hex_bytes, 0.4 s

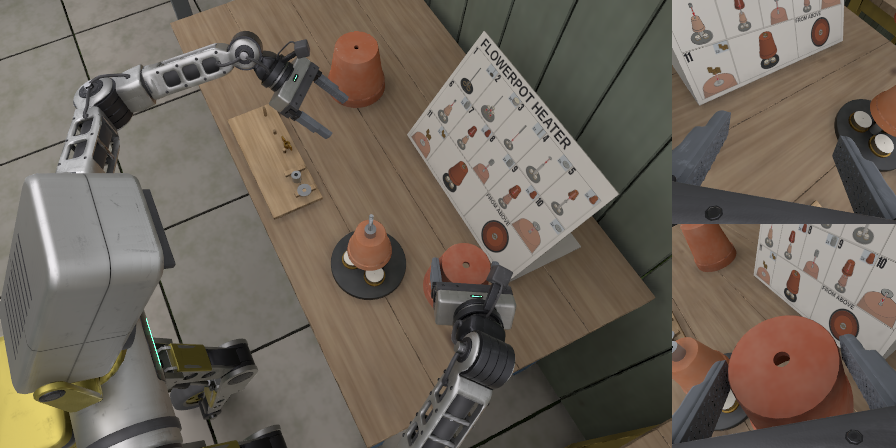R 187 838 329, 7 55 83, 100 0 -8, 87. L -32 880 679, 77 57 -29, -35 0 -94, 83. Base. Camera 1079, -3 90 44, 100 3 0

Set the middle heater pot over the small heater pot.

B4763064A91A8007435668008008008008008003E3800800800
